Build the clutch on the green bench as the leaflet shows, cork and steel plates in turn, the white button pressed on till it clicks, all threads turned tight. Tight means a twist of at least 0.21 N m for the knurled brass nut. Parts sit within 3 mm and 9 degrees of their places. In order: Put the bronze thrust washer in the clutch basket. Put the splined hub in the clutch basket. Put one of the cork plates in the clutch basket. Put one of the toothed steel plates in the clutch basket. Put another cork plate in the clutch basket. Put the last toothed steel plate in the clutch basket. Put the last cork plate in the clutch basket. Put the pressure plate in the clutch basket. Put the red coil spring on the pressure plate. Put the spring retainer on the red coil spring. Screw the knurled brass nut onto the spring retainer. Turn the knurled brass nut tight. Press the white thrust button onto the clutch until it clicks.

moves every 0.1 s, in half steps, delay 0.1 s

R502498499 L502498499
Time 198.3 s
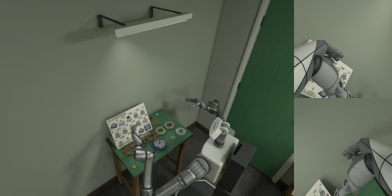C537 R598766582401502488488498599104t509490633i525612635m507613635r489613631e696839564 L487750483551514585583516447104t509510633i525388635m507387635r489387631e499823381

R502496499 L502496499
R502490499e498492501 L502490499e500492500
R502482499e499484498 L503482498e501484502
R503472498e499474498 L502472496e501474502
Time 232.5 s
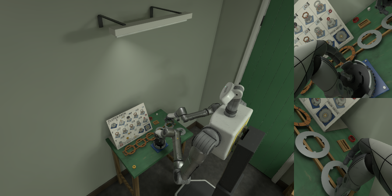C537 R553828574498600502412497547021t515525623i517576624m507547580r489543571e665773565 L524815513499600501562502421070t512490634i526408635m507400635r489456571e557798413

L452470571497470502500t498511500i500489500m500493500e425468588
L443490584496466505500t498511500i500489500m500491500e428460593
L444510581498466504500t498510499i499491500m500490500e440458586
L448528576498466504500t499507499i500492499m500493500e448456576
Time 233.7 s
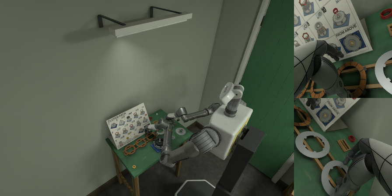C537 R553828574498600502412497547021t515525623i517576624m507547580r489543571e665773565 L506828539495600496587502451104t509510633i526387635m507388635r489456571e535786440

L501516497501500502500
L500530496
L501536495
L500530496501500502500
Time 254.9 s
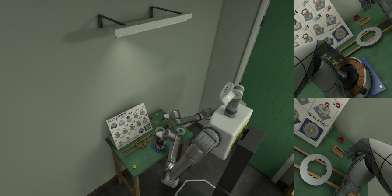C537 R542817561501600503443498582104t509490633i525612635m506612635r489613631e643780554 L526823513496600503565505424099t509506633i526392636m507389636r489453560e535790406

Lt500502500
Lt500503500
hold
Lt500501500r500502504
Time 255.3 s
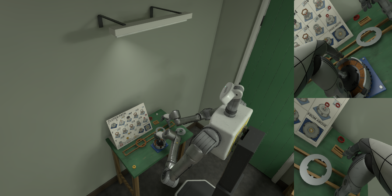C537 R542817561501600503443498582104t509490633i525612635m506612635r489613631e643780554 L526823513496600503565505424104t509510633i526389635m507388636r489453560e535790406

Lm500499500r500501505
Lr500501506
Lr500501506
hold
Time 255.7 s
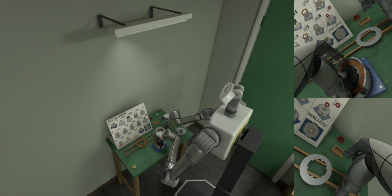C537 R542817561501600503443498582104t509490633i525612635m506612635r489613631e643780554 L526823513496600503565505424104t509510633i525389635m507387636r489455566e535790406

Lr500501503
L502486499r500501502
L502466499e485494509
R494504494 L497440499e475488517
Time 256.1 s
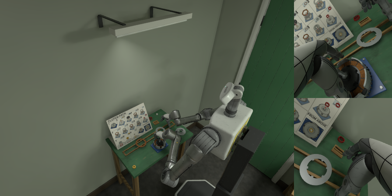C537 R542817561501600503443498582104t509490633i525612635m506612635r489613631e643780554 L526822513496600503565505424104t509510633i525389635m507387636r489456571e535790406

R479516489 L490418499499502503500e467482523
R461530482 L467426499498506501500
R447542474 L429458499498510501500
R443542472 L403490498498512501500
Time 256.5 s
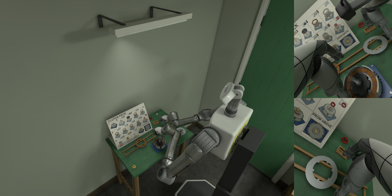C537 R536821559501600502443499582104t509490633i525612635m506612635r489613631e639780552 L521807513496600503562505422104t509510633i525389635m507387636r489457571e529786409

R455534476 L395506496498514501500
R474520485 L396514498498514501500
R491508494 L400524498499514503500
R500500500499500503500 L404534500499514503500
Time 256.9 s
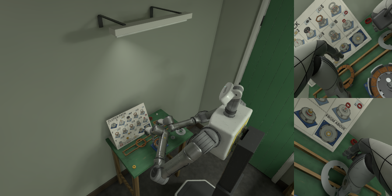C537 R527828555501600503443499582104t509490633i525612635m506612635r489613631e630781546 L498809513495600501554504416104t509510633i525389635m507387636r489457571e517778405

R503498501 L408542500499514503500
L419542498499510503500
L440534497499506503500e480480503
L466520498501504502500
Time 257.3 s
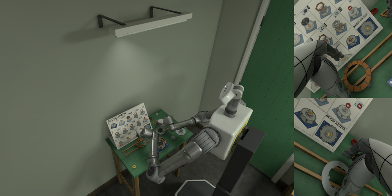C537 R527828555500600502443498582104t509490633i525612635m506612635r489613631e630781546 L482817513494600500547503412104t509510633i525389635m507387636r489457571e511772403

L487508498
hold
hold
hold
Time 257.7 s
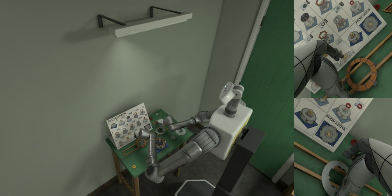C537 R527828555500600502443498582104t509490633i525612635m506612635r489613631e630781546 L477819513494600501546503411104t509510633i525389635m507387636r489457571e509770403

hold
hold
R503498501 L503498501
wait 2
R505514501500498500500e500498504 L503498501
R505530501500496500500e503500505
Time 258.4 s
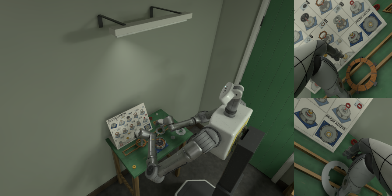C537 R527828555500600502443498582104t509490633i525612635m506612635r489613631e630781546 L477820513494600501546504411104t509510633i525389635m507387636r489457571e509770403

R504536502501496502500
R504532502
R503522501
R504512500
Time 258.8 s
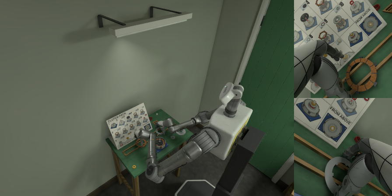C537 R528835556500600503441498581104t509490633i525612635m506612635r489613631e631782546 L477820513494600501546504411104t509510633i525389635m507387636r489457571e509771403

R504504500500500500500
hold
Rt500502501i500499501m500499500r500498500
Rt501505501i500496501m500495500r500495500
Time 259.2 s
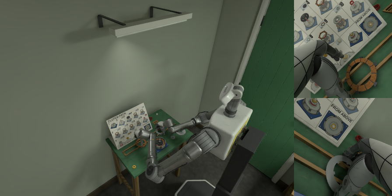C537 R528837556500600503441498581104t509490633i525612635m506612635r489613631e631782546 L477820513494600501546504411104t509510633i525389635m507387636r489457571e509770403

Ri500495500r500495500
Rt501505500i500495500m500495500r500495500
Rt500499500i500496500m500501500r500495500
Rt500504501i500500501m500499500
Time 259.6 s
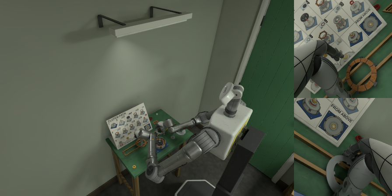C537 R528837556500600503441498581097t509494633i525606635m506608635r489607631e631782546 L477820513494600501546504411104t509510633i525389635m507387636r489457571e509770403

Rt500508502i500500501
Rt500509502m500498500r500499500
Rt500507501i500498500
Rt500506501i500497500
Rt500506501
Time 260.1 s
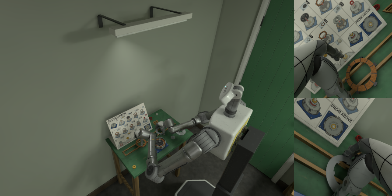C537 R528837555500600503441498581098t509494634i525607636m506609635r489606631e631782546 L477820513494600501546504411104t509510633i525389635m507387636r489457571e509770403

Rt500506501
R502496499t500506501
R502488499
R503478501
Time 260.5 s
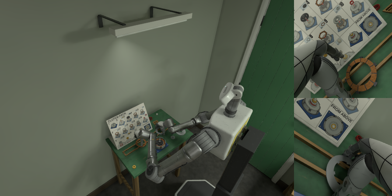C537 R528837555500600503441498581097t509494634i525606636m506608635r489606631e631782546 L477820513494600501546504411104t509510633i525389635m507387636r489457571e509770403

R503474501
R503476501t500506501
R502484499t499506501
R503492501t499506501
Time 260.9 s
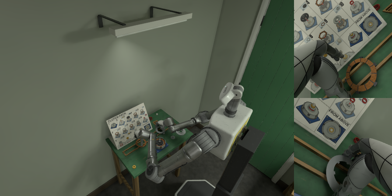C537 R528832555500600503441498581097t509495634i525606636m506608635r489606631e631781546 L477820513494600501546504411104t509510633i525389635m507387636r489457571e509770403

Rt499506501
Rt499506501
R502494499t499506501
R502476499t499506501
